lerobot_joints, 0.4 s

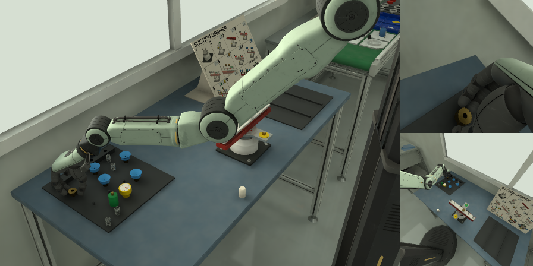R joints -5 36 50 -4 -49 6, 804 74 29, -1 0 -100, 100 1 -1, 31, tips 19 31 148, 30 81 149, 8 81 150, -13 48 80. Torso joints 737. Base. Camera 202 921 916, 18 -80 -57, -98 -21 -1
{"j1.pos": -5.1, "j2.pos": 35.6, "j3.pos": 50.1, "j4.pos": -3.8, "j5.pos": -49.1, "j6.pos": 6.3, "grip.pos": 27, "thumb_x.pos": 19.4, "thumb_y.pos": 30.9, "thumb_z.pos": 148.3, "index_x.pos": 30.4, "index_y.pos": 81.2, "index_z.pos": 149.4, "middle_x.pos": 8.5, "middle_y.pos": 80.5, "middle_z.pos": 149.7, "ring_x.pos": -13.4, "ring_y.pos": 48.2, "ring_z.pos": 79.7, "t1.pos": 736.9, "forward.pos": 0.0, "left.pos": 0.0, "turn_left.pos": 0.0}

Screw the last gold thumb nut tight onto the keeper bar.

{"j1.pos": -5.1, "j2.pos": 35.7, "j3.pos": 49.3, "j4.pos": -3.9, "j5.pos": -48.2, "j6.pos": 6.5, "grip.pos": 18, "thumb_x.pos": 19.4, "thumb_y.pos": 35.3, "thumb_z.pos": 148.5, "index_x.pos": 30.5, "index_y.pos": 76.8, "index_z.pos": 149.6, "middle_x.pos": 8.5, "middle_y.pos": 76.5, "middle_z.pos": 149.8, "ring_x.pos": -13.4, "ring_y.pos": 48.1, "ring_z.pos": 79.9, "t1.pos": 736.9, "forward.pos": -0.1, "left.pos": 0.0, "turn_left.pos": 0.0}
